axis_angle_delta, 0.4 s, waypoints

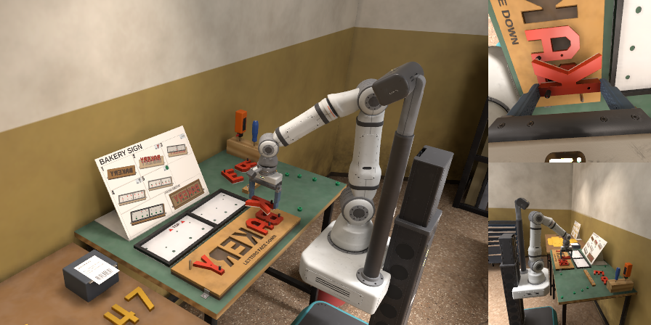R 354 159 918, 1 -1 -100, 100 1 1, 95. Base. Camera -340 1349 1762, 49 -74 -45, -82 -58 6

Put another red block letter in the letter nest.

position: -2.4 10.4 -1.3; rotation: 0.52 0.20 -0.83 1.0; gripper: 8.5
base: 0.1 0.0 0.0
